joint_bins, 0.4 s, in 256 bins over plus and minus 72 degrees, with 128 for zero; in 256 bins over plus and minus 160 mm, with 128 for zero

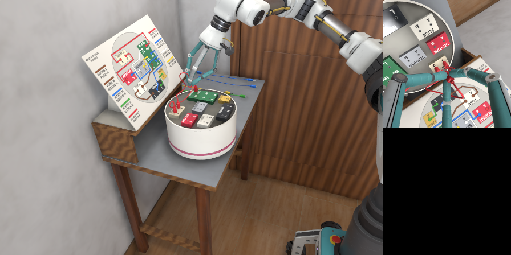R joints 125 44 -89 113 92 -79 43, 683 -95 1036, 43 22 -88, 78 41 48, 6, tips 0 -6 197, 10 5 198, -9 5 199. Torso joints 197. Base. Camera 351 764 1553, 29 -73 -61, -94 -32 -7

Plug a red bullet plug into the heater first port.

120 123 121 135 111 132 151 8 128 128 128 127 128 128 128 129 127 129 128 128 128
